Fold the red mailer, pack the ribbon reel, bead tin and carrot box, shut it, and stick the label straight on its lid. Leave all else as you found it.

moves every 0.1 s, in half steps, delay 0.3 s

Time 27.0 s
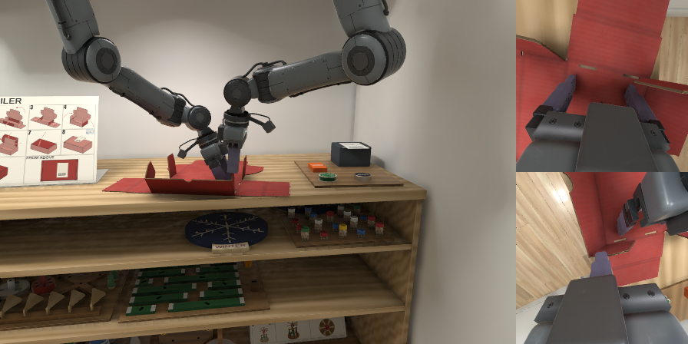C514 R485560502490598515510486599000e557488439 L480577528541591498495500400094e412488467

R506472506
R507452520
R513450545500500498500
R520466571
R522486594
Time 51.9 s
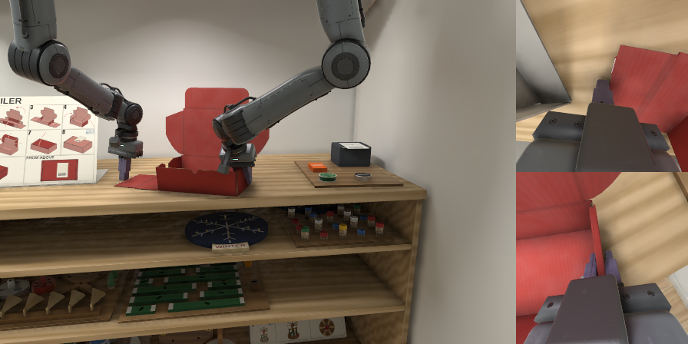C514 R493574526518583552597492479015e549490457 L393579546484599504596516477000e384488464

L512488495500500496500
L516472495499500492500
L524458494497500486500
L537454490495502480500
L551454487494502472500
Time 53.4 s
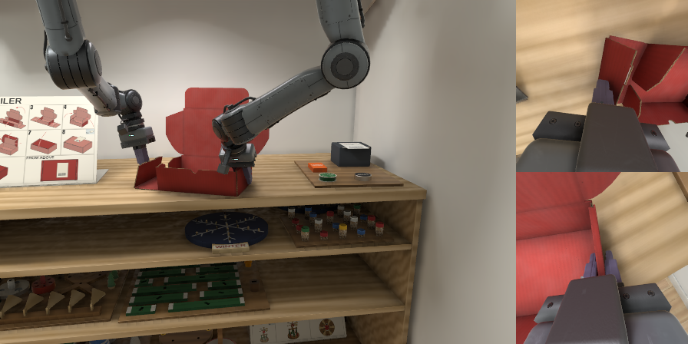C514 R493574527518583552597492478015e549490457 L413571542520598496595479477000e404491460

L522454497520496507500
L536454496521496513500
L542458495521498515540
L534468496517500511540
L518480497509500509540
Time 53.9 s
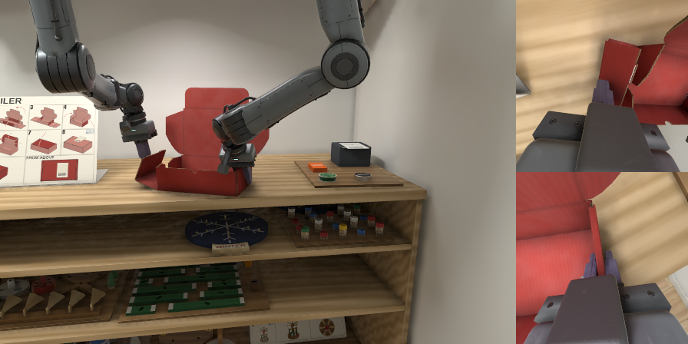C514 R493574527518583552597492478015e549490457 L416563541516598509596487477000e404493451

L506488500506500506540
L502490500504500504540
L500492500502500504540
L500494500500500504540
L502496500500500502540
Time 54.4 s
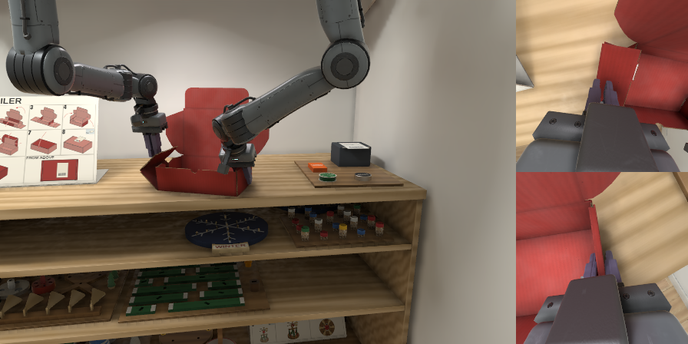C514 R493574527518583552597492478015e549490457 L422557540506598521597499477017e396494444

L504498498500500500540
L508498499
L514498495
L526502494
L535506490
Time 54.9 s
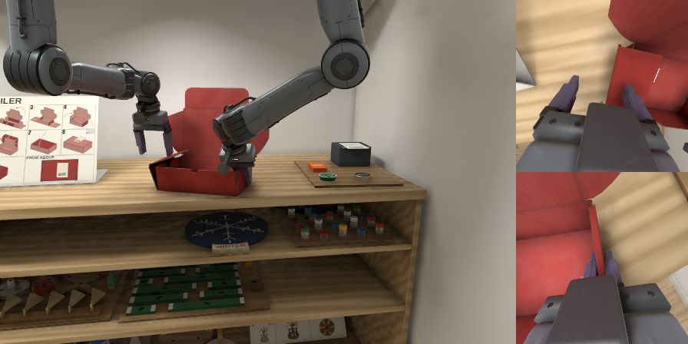C514 R493574527518583552597492478015e549490457 L423555540504598521597501477089e394494444

L522504493
hold
hold
hold
hold
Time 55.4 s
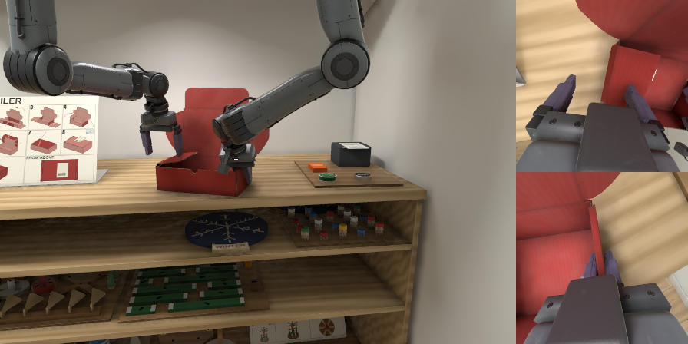C514 R493574527518583552597492478015e549490457 L429556539504598521597501477093e394494444

L498500502
hold
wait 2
L504510504499500488500
L510520505495500478462
L516524503494500474500
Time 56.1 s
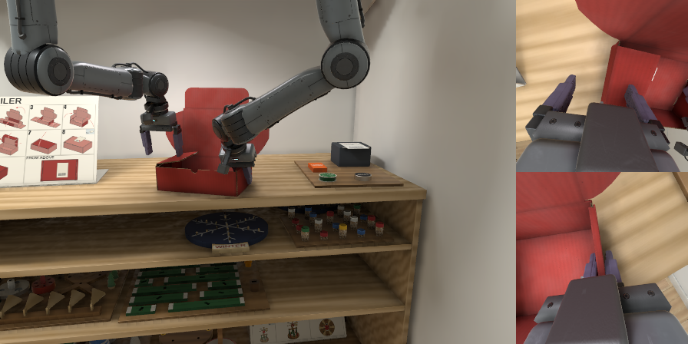C514 R493574527518583552597492478015e549490457 L429556539504598521597501477093e395494444

L520520503496500476500
L526514502499498486500
L530506500502498496500
L526504500506498500500
L522506501508498501500
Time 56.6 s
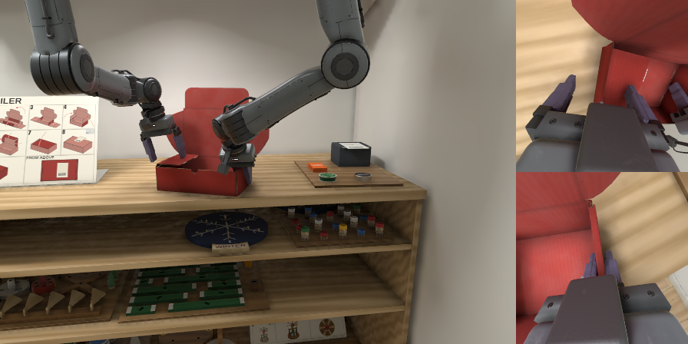C514 R493574527518583552597492478015e549490457 L433560540523596517595482477093e408494444

L512510501508500504500
L504512500510500507494e460500494
L498512498512498507500
L500516496512498507500
L500518498514498507500
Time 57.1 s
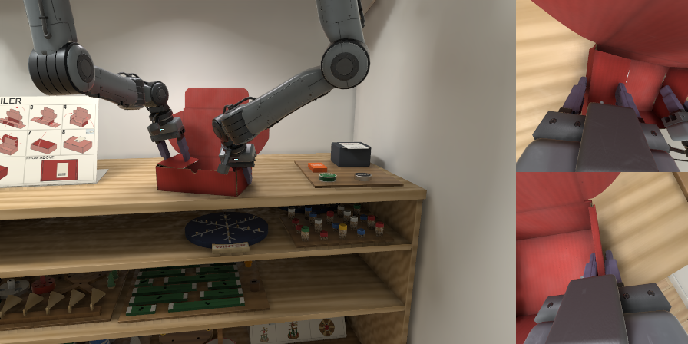C514 R493574527518583552597492478015e549490457 L440562540523595522596482477055e406494443

L498520498516500507492
L498520498516500507500
L502520496516500507500
L498522496516500507500
L498524494515500509495
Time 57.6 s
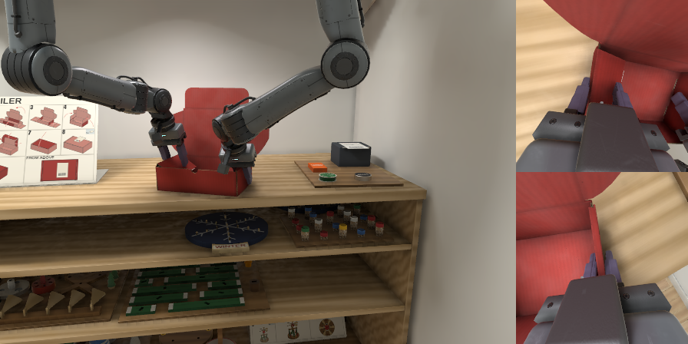C514 R493574527518583552597492478015e549489457 L438565540516593534597492477043e394494441

L496522496515500509500
L498526494513502509500
L496526494510502507500
L496526494508500506500
L494526494506500506500
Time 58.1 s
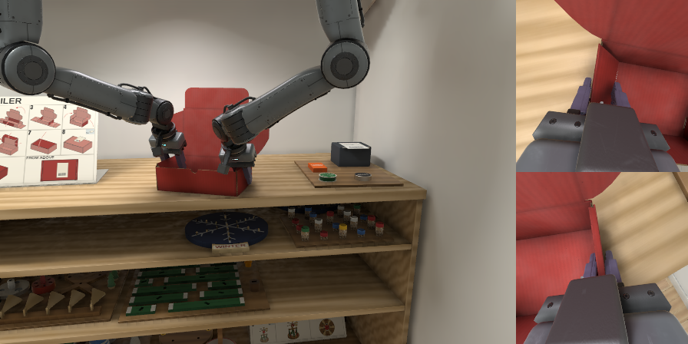C514 R493574527518583552597492478015e549489457 L437569541508587549597504477039e387493441

L492524494504502506468
L486522497
L478518499
L478516501
hold
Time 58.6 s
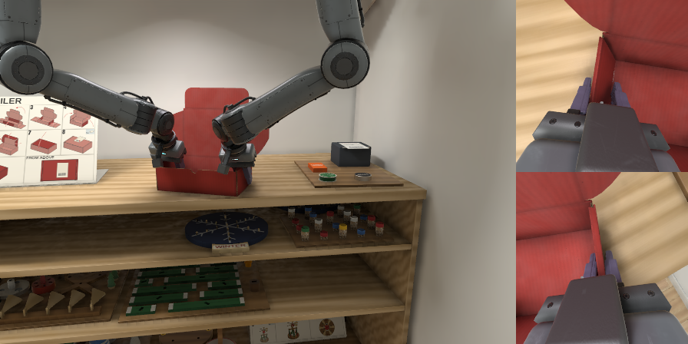C514 R493574527518583552597492478015e548489457 L436573541505583556597510477039e386493442

L498520498
R502518500498500494510 L498524498506500504503
R502518500498500494503 L498526498
hold
R502522500 L496530498
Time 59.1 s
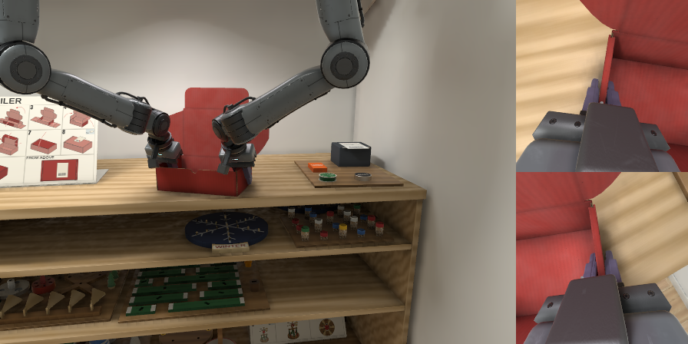C514 R493574527518583552597492478015e549489457 L434574541506584554597508476015e385492442

R502522500 L496530498
R502524500 L498530498
R504528500504500494490 L498532498504498504489
R504526500504500494490 L498532498
R504528500504500492492 L498532498506498502500
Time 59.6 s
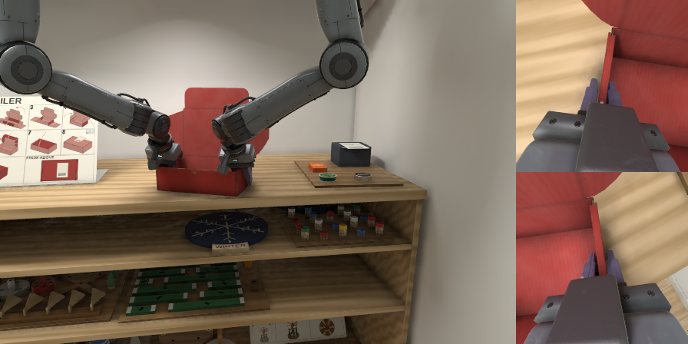C514 R493575527518584550597492479020e548490457 L434575541505584554597509476019e385492442

hold
L498530500
hold
R502528500504498492510 L498530500508500504507
R502528500502498492508
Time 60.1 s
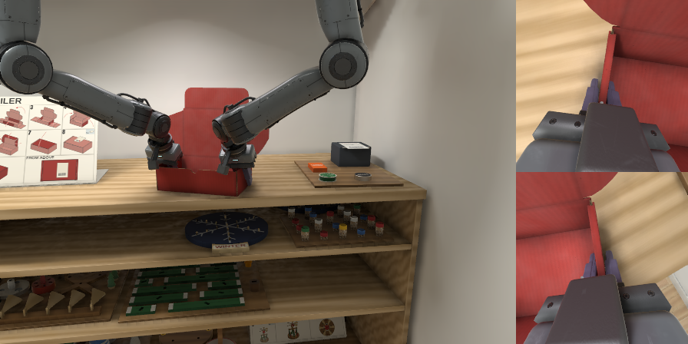C514 R493575526519584550597492478016e548490457 L434575541505585553597509476016e386492442

hold
R502524500504498492500
Re485502517 L498530500
hold
hold
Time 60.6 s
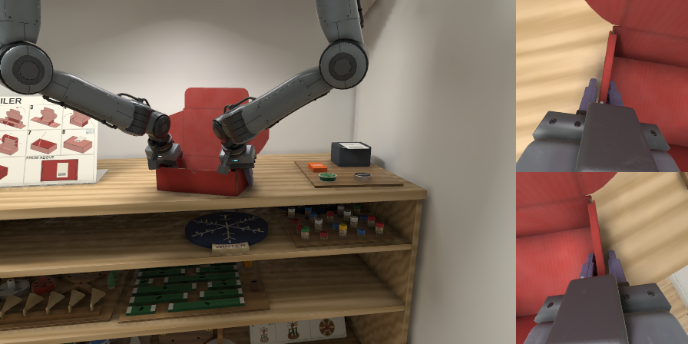C514 R493575526518585549597491479024e548490456 L433575541505585552597509476023e386493442

hold
hold
hold
hold
R502510502506504494503 L500514500508500501503
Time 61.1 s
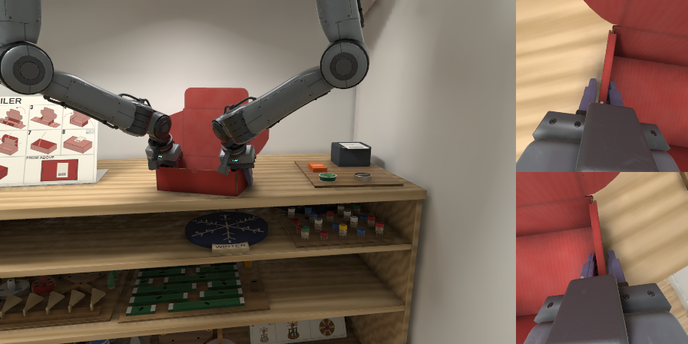C514 R493575526518585549597491480024e549489457 L433575541504585552597510476023e386493443

R502496504506506494500 L502498500e492498501
R500480504 L502484500
R498464502 L500466496
R497440488504502498500 L499440486
R494422476 L494422476
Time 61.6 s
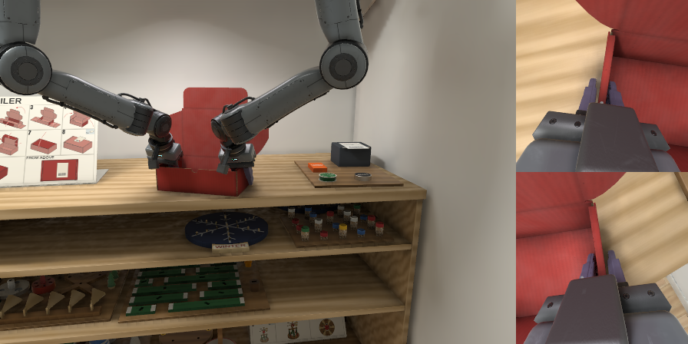C514 R493574527520584550597490478024e548490458 L433574541504585553596511476023e385493443

R492426469e514476565 L494426472
R496442474e507470581 L494440476500500500519
R509468483498500500500e513476549 L493466486498504502500
R523490489496498500540e528490496 L488488493494510504500
R547500485492494501540 L482494493488516505500
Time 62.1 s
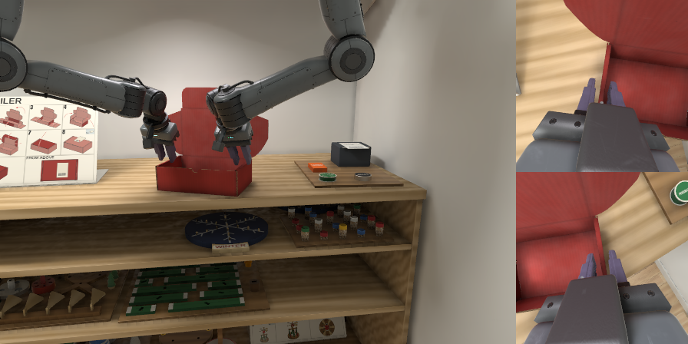C514 R491556521521583552597490477027e552486468 L432557535504583555597511476033e377491437

R565500482488492503540 L475492490481522509500
R579498487488492503540e589478393 L473492490481524509500
R579498493490490505540e579468393 L473492490483524509500
R574498503490490505527e557472395 L475492490483524509500
R569500512488490503500e526484407 L476492493484522507500
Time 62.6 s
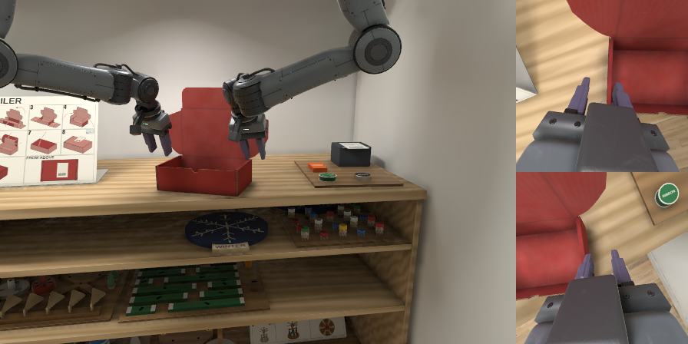C514 R503553517518587546598490482042e564482463 L428552533506589545591513462045e374490433

R567500524490490503500e499498422 L474492492484520507500
R566500540490492503500e466518434 L473490490481522509500
R567500556488492503500e436538460 L471490488479526511500
R564500572490492503500e424548499 L466488492479528511500
R559500584490492503500e427546542 L465486490479528511500
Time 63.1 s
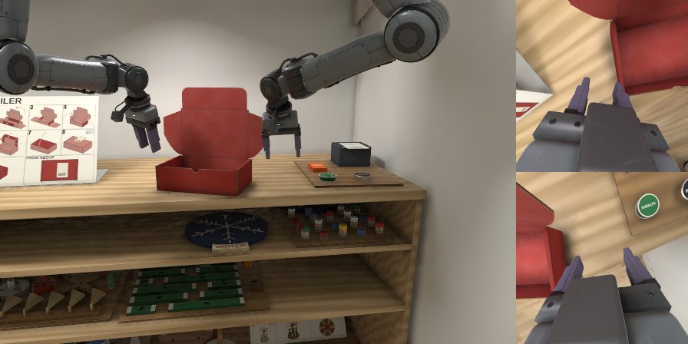C514 R523553521511592538599492491076e576476437 L420549530507595529580512441045e384492431

R550500589490492503500 L467486488477528511500
R546498595490492503500 L468486492479528511500
R544498595490492501500 L474490494483524509500
R544498593490494501500 L482492495488516507500
R544500591492494503500 L490494495492508503500
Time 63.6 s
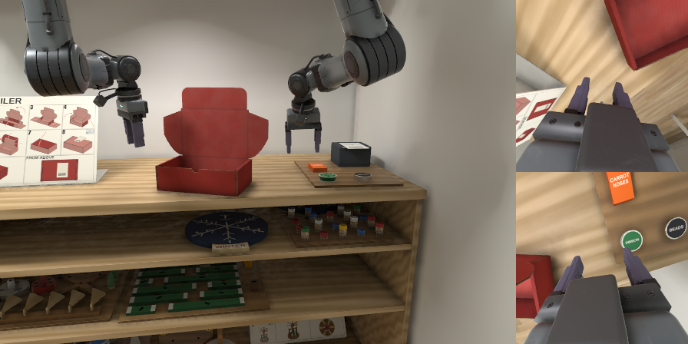C514 R538553542505595529600495499076e558487440 L411546527503600509561505421045e408494437

R544500591492494503500
R541510581492494501500
R534526568494494502500
R523548546496496502500
R513564523
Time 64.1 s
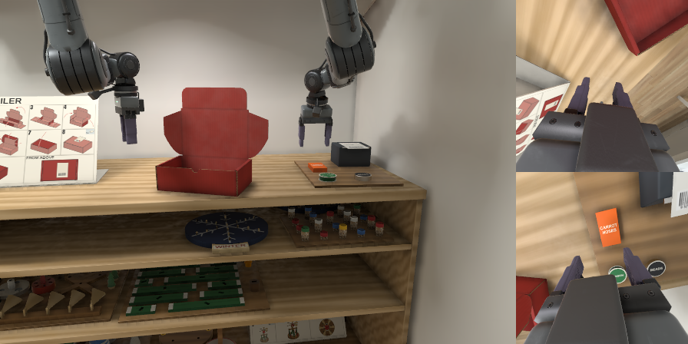C514 R550553567500598521600499506076e553484470 L408544525500600500552500415045e415493442

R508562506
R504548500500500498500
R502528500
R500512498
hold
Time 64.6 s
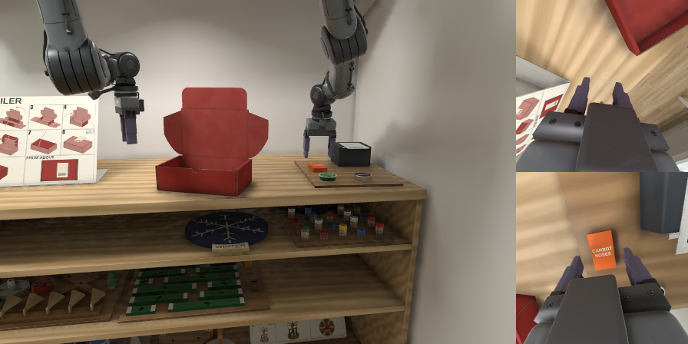C514 R555566576498598518600500509076e553476487 L408544525500600500552500415045e414493442

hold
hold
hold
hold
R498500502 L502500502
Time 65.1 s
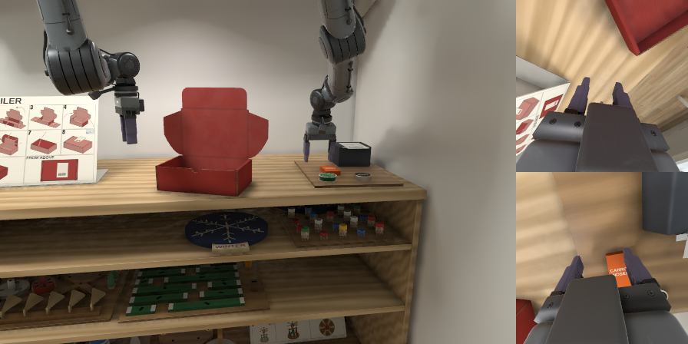C514 R555568576499598518600500509076e552476488 L408544525500600500552500415045e414493442

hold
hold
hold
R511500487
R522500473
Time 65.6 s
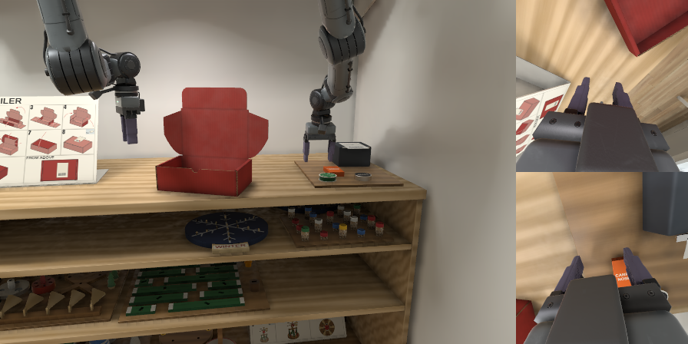C514 R555568576499598518600499509076e552476488 L408544526500600500552500415045e414493442

R539504452498502500500
R548502443
R541502450
R528502468
R513500487
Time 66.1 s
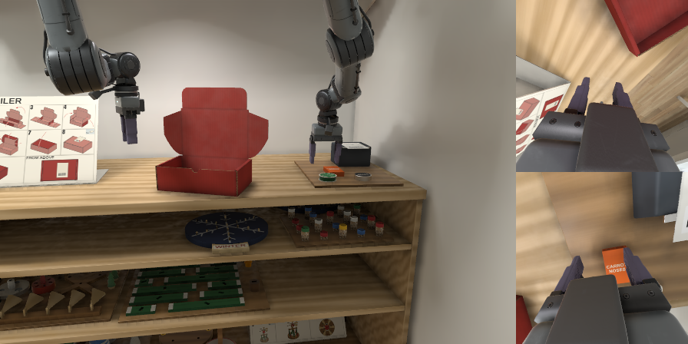C514 R561569569499598517600499508076e556478483 L408544526500600500552500415045e414493442

R504500494
hold
hold
R502516502
R504530504500502502470
R502530504
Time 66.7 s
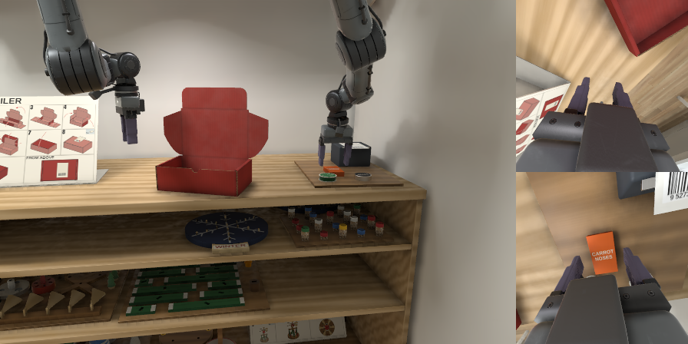C514 R566569563499598517600500508076e560479475 L408544526500600500552500415045e414493442

R500524502
R500514500
hold
hold
hold
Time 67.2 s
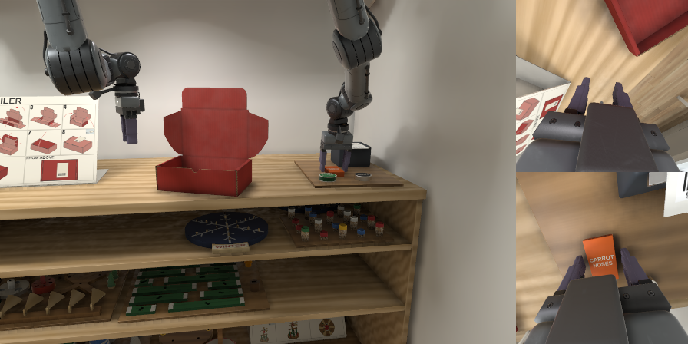C514 R566575563498598517600501507061e559478479 L408544526500600500552500415045e414493442

R500486500500500500497
R500466500500500500497
R500440500500500498497
R498420498500500500497
R489420489500502500497
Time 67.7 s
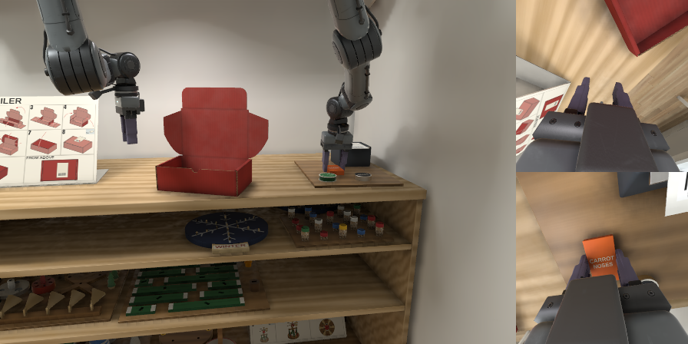C514 R566573563498598517600501507049e559479478 L408544526500600500552500415045e414493442

R477432477500504500497
R457458455500506500497
R442480438498510500497
R431496425498512502497
R427500423500512502497
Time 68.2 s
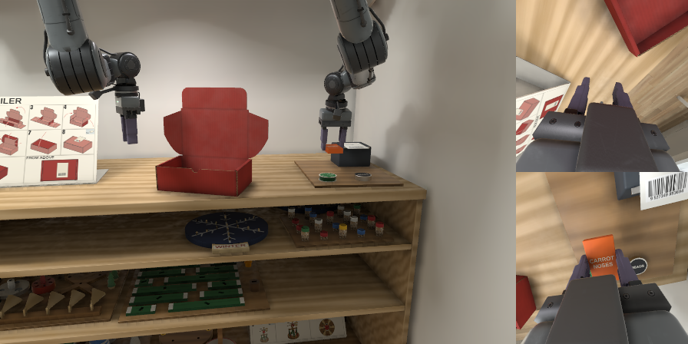C514 R563554560499598518600500505049e560481471 L408544526500600500552500415045e414493442

R427502423500512500497
R427502425500512500497
R427502425500512500497
R427502423498510502497e478506429
R427500425498510502497
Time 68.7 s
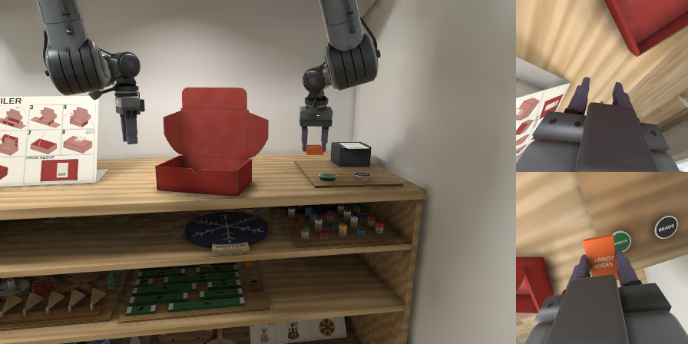C514 R544553539501598518600500494049e550490451 L408544526500600500552500415045e414493442

R428500433500510500500
R421502449500510500497
R416504471500508500497
R408504500500506500497
R403504518
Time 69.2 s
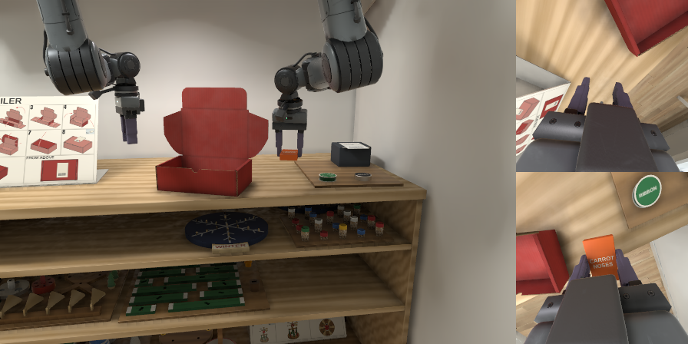C514 R523553520503598517599500484049e546491432 L408544526500600500552500415045e414493442

R400502528500502502500
R400504528500502502500
R400504528500502500500
R402508528500502500500
R414520525500502502500
